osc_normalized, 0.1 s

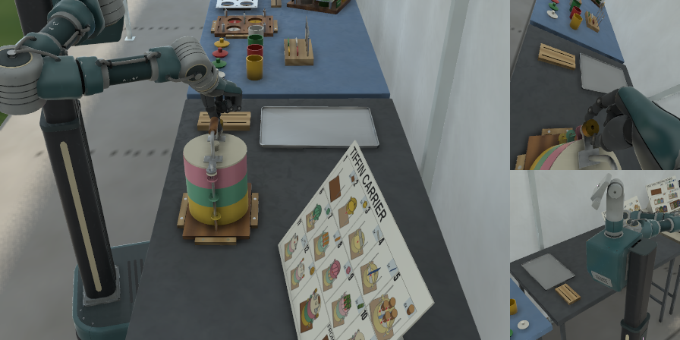R 287 -325 199, -1 0 -100, 69 72 -1, 4, tips 3 33 125, 27 60 126, 7 45 70, -10 42 63, -21 41 57. Base. Camera 125 -1462 867, 17 80 -58, 97 -22 -1

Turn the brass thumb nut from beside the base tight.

[0.000, 0.000, 0.000, 0.000, 0.000, 0.000, 1.00, 0.000, 0.000, 0.000, 0.000, 0.000, 0.000, 0.000, 0.000, 0.000, 0.000, 0.000, 0.000, 0.000, 0.000, 0.000, 0.000, 0.000, 0.000]
